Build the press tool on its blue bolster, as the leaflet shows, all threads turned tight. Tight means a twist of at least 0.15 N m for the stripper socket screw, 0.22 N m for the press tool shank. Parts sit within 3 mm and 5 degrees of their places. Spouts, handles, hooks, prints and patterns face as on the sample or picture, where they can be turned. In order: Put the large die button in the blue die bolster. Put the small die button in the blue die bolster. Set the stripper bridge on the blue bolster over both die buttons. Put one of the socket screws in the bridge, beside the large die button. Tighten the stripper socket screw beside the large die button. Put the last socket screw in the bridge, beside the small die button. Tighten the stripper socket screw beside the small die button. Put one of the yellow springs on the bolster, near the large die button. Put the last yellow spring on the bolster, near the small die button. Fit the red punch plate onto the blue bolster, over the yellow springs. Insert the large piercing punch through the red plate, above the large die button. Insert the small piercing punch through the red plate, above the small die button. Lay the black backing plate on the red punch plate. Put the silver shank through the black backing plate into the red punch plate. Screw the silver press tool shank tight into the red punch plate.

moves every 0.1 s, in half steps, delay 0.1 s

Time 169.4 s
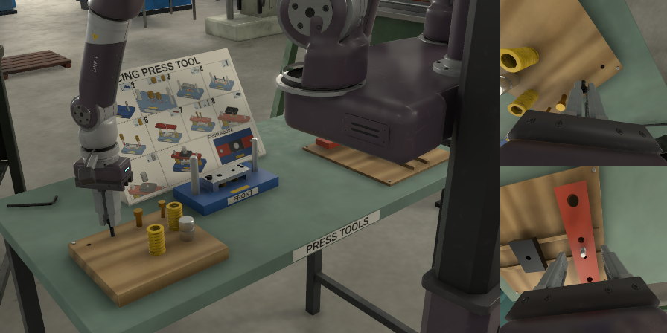C524 R568641625500600500438500579064e578523591 L430636496500600500403500522012e460517482

L529434518501476498500
L539450524499468497500
L546466528498464499500
L548478529500462500500
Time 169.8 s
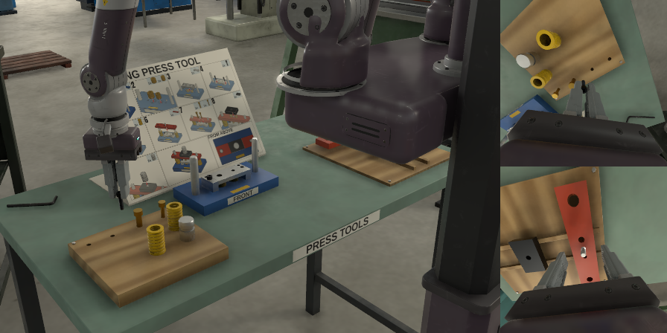C524 R568641625499600500438500579064e578523591 L438625501500600500400500501012e466506486

L548484529500462500500
L546490528501462498500
L545494530501460498500
L545496530500460500500
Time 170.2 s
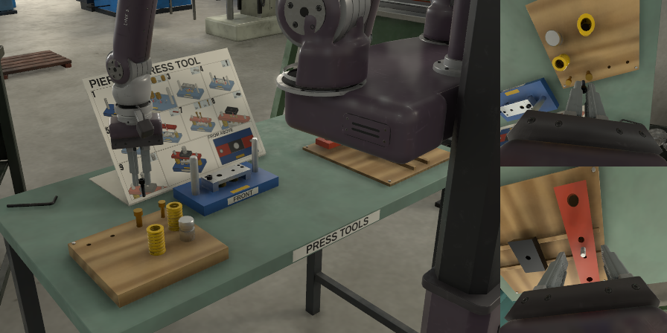C524 R568641625499600500438500579064e578523591 L448623507500600500404500472012e471503491

L547496531500462500500
L547498531500462500500
L544500531500462500500
L544500531501462498500
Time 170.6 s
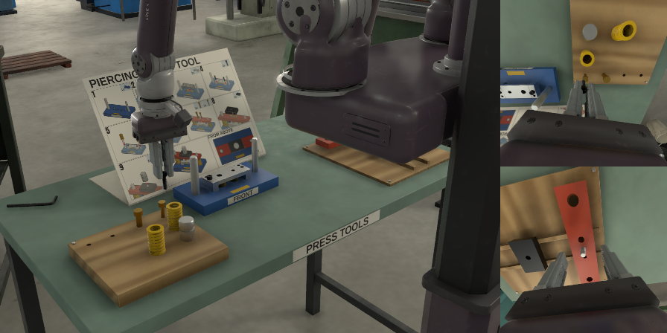C524 R568641625499600500438500579064e578523591 L457623515500600499416499446012e478502497

L543502533501462498500
L543502533500462500500
L540502534502462501500
L542502535502462501500
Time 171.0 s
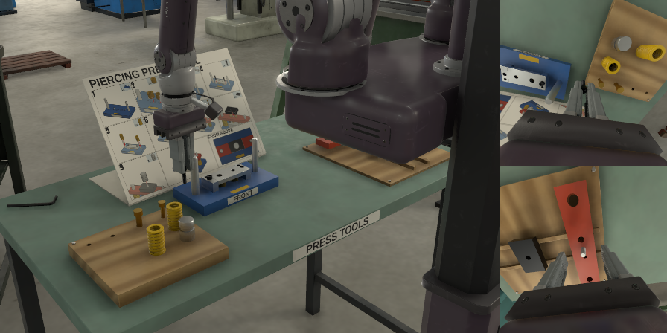C524 R568641625499600500438500579064e578523591 L466624522500600500434499425012e484502503

L541502537501462498500
L538502537501462498500
L537502536500460500500
L537502539500460500500
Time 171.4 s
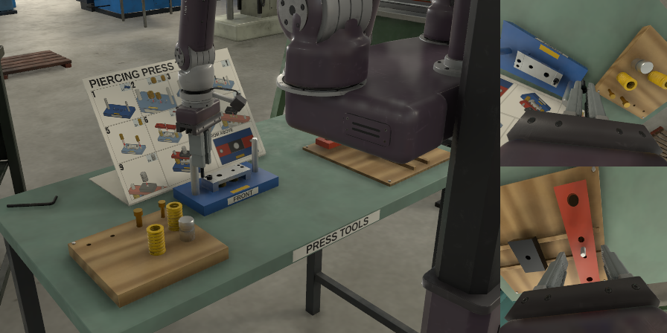C524 R568641625499600500438500579064e578523591 L475625531500600499459499409012e490503508

L534502540502462501500
L533502541503462499500
L533502541501462498500
L531502542500462500500
